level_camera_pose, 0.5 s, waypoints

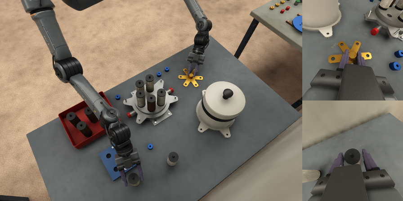R -79 879 103, 25 61 -75, -95 0 -31, 59. L 235 964 703, -26 57 -78, -95 0 31, 25. Base. Camera 994, -1 88 48, 100 1 0
R480720276525561425405500469059 L559741426474557422405500531025 B500500500

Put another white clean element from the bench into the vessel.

R480717276525561425405500469033 L559741426474558422405500531000
